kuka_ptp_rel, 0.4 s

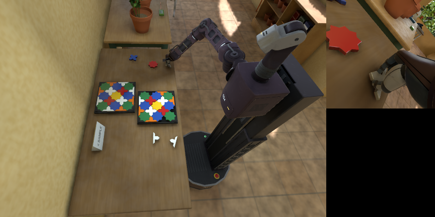R joints 72 88 -125 87 38 -47 124, 283 -600 17, 0 0 -100, 12 -99 0, 8, tips 12 25 104, 15 53 105, 5 37 59, -9 34 53, -18 33 48. Torso joints 739. Base. Camera 522 396 979, -13 -52 -85, -99 14 6

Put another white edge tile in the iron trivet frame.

PTP_REL {A1 2.72, A2 4.32, A3 3.70, A4 6.34, A5 -0.80, A6 -3.94, A7 -6.86}
GRIP(0.0)
SET_thumb({thumb_x 1.0, thumb_y -3.6, thumb_z 1.9})
SET_index({index_x -1.0, index_y 4.1, index_z 3.0})
SET_middle({middle_x 1.0, middle_y 0.1, middle_z -2.8})
SET_ring({ring_x 0.1, ring_y -0.1, ring_z -2.8})
SET_little({little_x -0.1, little_y 0.1, little_z -3.0})
